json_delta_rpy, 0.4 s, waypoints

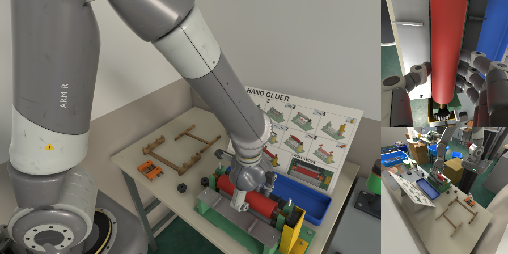R 435 -210 974, 17 0 -99, 98 -12 17, 43, tips 0 -34 175, 30 33 178, 0 33 178, -30 32 177. Base. Camera 16 -368 1518, 64 54 -55, 59 -80 -10

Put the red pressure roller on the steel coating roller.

{"arm": {"position": {"x": 0.0, "y": 0.0, "z": 0.2}, "rotation": {"roll": 0.1, "pitch": 0.0, "yaw": -0.1}, "grip": 0.33, "thumb": {"thumb_x": 0.0, "thumb_y": -4.5, "thumb_z": 0.1}, "index": {"index_x": 0.0, "index_y": 4.6, "index_z": 0.1}, "middle": {"middle_x": 0.0, "middle_y": 3.7, "middle_z": 0.1}, "ring": {"ring_x": 0.0, "ring_y": 3.7, "ring_z": 0.1}}}
